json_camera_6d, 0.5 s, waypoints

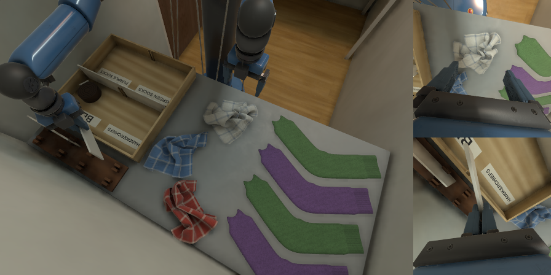R -386 -33 637, 4 38 93, 84 -51 17, 9. L 110 -162 628, 4 37 93, 87 45 -22, 94. Base. Camera 731, -4 -37 -93
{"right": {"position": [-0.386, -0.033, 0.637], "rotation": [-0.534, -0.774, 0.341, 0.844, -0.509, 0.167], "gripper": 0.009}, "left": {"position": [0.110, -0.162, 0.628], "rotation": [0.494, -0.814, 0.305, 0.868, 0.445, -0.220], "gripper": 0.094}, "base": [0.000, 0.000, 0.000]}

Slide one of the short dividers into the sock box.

{"right": {"position": [-0.390, -0.096, 0.670], "rotation": [0.008, -0.927, 0.375, 0.999, -0.007, -0.038], "gripper": 0.000}, "left": {"position": [0.110, -0.162, 0.628], "rotation": [0.494, -0.814, 0.306, 0.868, 0.445, -0.220], "gripper": 0.094}, "base": [0.000, 0.000, 0.000]}
